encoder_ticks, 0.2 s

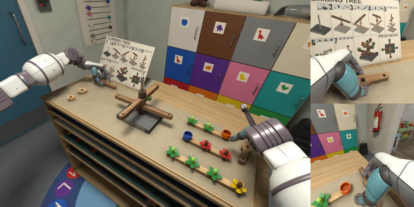R joints 113 69 -72 107 -130 67 -78, 852 -402 95, 39 36 -85, 67 -74 -1, 40, tips 21 16 153, 22 100 155, 9 54 93. L joints 107 48 -54 51 100 -63 -1, 974 463 33, -3 -53 -85, -100 5 0, 19, tips 21 -30 153, 24 -84 155, 9 -54 80. Torso joints 273. Base. Camera 277 -255 572, 73 34 -59, 46 -88 7
3339,2829,1225,3263,564,2812,1159,40,21,16,153,22,100,155,9,54,93,3267,2597,1429,2627,3184,1335,2036,19,21,-30,153,24,-84,155,9,-54,80,273,0,0,2048

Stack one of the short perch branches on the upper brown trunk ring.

3334,2845,1214,3242,541,2817,1198,41,21,16,153,22,100,155,9,54,93,3269,2597,1429,2627,3184,1334,2037,4,23,-53,147,27,-62,148,9,-55,79,271,0,0,2048
